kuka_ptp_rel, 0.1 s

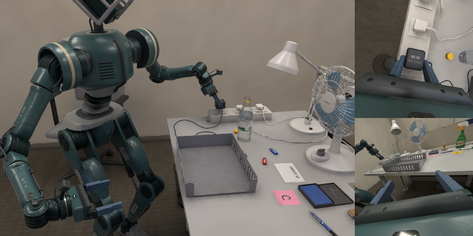R joints 3 44 1 71 -47 80 -100, 442 -341 853, 39 92 -7, 92 -39 0, 110. L joints -33 41 34 130 -150 87 47, 304 503 854, 36 35 -86, 71 -71 0, 45. Torso joints 381. Camera 1067 -798 1443, -57 71 -41, 78 62 -1

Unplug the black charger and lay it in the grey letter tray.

R: PTP_REL {A1 -0.05, A2 0.01, A3 0.07, A4 -0.05, A5 0.07, A6 0.09, A7 -0.06}
L: PTP_REL {A1 -0.06, A2 0.24, A3 1.04, A4 0.79, A5 0.77, A6 1.05, A7 -0.06}
L: GRIP(35.5)
